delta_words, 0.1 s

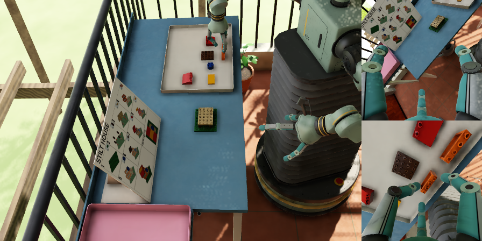R 72 1250 1558, 0 100 -1, 100 0 -9, 61, tips 0 -12 147, 45 26 147, -45 26 147. L 232 1053 822, -68 64 36, 49 2 87, 142, tips 0 82 147, 71 -41 147, -71 -41 147. Base. Camera 1332, -7 76 65, 100 9 0

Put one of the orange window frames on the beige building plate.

R down 7 tipaway 0 open 1i500500500m500500500 L right 0 B500500500
